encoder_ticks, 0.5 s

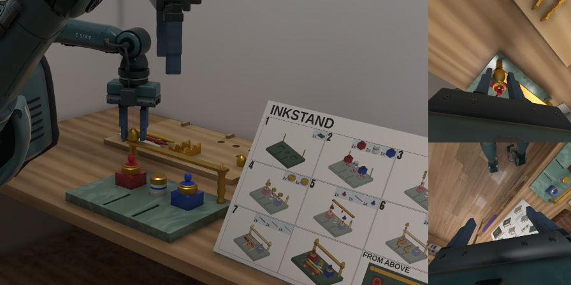R joints 147 33 -105 102 -40 98 -114, 332 -117 401, 0 0 -100, 0 100 0, 110. L joints 45 96 -48 124 -88 86 98, 317 408 114, -1 0 -100, 93 -37 0, 33. Torso joints 370. Base. Camera 213 -1132 613, 17 93 -32, 98 -17 3
3723,2422,851,3207,1587,3168,752,110,2555,3136,1505,3456,1046,3021,3164,33,370,0,0,2048

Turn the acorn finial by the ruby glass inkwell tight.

3722,2422,850,3206,1587,3168,752,110,2547,3137,1513,3455,1048,3019,3492,21,370,0,0,2048
